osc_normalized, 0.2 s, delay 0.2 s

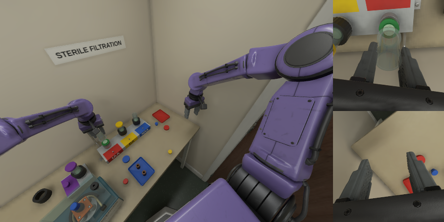R 451 -400 231, 0 0 -100, 8 100 0, 56. L 632 105 173, 12 1 -99, -8 100 0, 35. Base. Camera 121 -42 696, 63 -36 -69, -50 -87 0

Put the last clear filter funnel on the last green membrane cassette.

[0.000, 0.000, 0.000, 0.000, 0.000, 0.000, -0.19, 0.005, 0.000, -0.038, 0.000, 0.000, 0.000, 0.34, 0.000, 0.000, 0.000]
